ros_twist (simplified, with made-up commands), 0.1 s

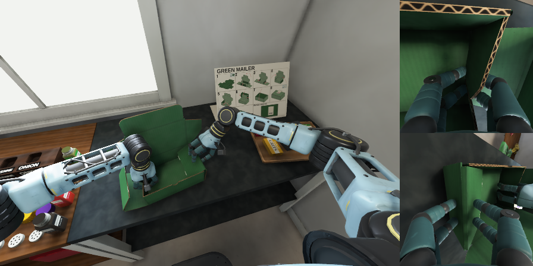R 485 -102 76, -9 59 -80, -13 79 60, 27, tips 19 -24 130, 19 19 130, -19 19 130, -19 -23 130. L 450 115 17, -2 13 -99, -17 98 13, 0, tips 16 6 130, 19 -6 129, -19 -4 129, -19 8 130. Base. Head -15 47. Camera 128 -24 612, 66 -17 -73, -26 -97 0

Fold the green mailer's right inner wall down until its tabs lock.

right_twist: {linear: {x: 0.010, y: 0.013, z: -0.013}, angular: {x: -0.68, y: -0.12, z: 0.04}}
right_gripper: {position: 0.021}
right_thumb: {thumb_x: 0.000, thumb_y: 0.000, thumb_z: 0.000}
right_index: {index_x: 0.000, index_y: 0.000, index_z: 0.000}
right_middle: {middle_x: 0.000, middle_y: 0.000, middle_z: 0.000}
right_ring: {ring_x: 0.000, ring_y: 0.000, ring_z: 0.000}
left_twist: {linear: {x: 0.000, y: 0.000, z: 0.000}, angular: {x: 0.00, y: 0.00, z: 0.00}}
left_gripper: {position: 0.000}
left_thumb: {thumb_x: 0.000, thumb_y: 0.000, thumb_z: 0.000}
left_index: {index_x: 0.000, index_y: 0.000, index_z: 0.000}
left_middle: {middle_x: 0.000, middle_y: 0.000, middle_z: 0.000}
left_ring: {ring_x: 0.000, ring_y: 0.000, ring_z: 0.000}
cmd_vel: {linear: {x: 0.000, y: 0.000}, angular: {z: 0.00}}
head: {pan: 0.00, tilt: 0.00}
